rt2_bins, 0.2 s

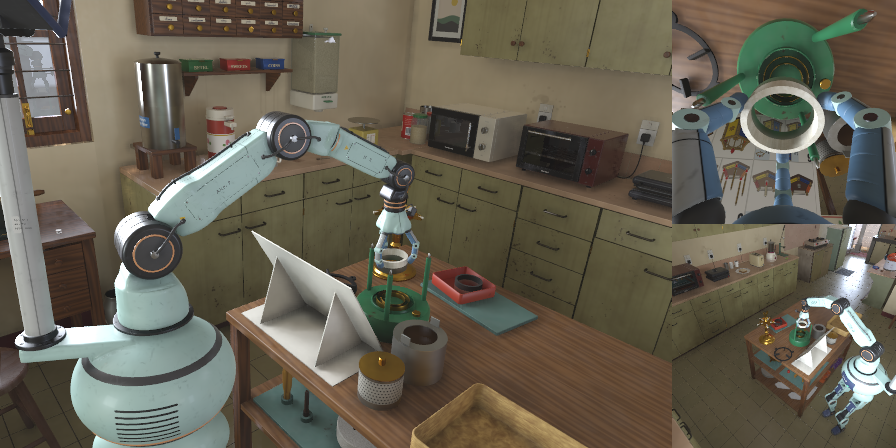R 200 -619 223, 1 -5 -100, -99 -11 -1, 86, tips 0 -52 146, 45 24 147, -44 23 146. Base. Camera -1019 -162 846, 90 -21 -38, -21 -98 5

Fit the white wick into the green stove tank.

0 129 117 95 137 131 126 128 128 128 128 128 128 128 128 128 128 128 128 128
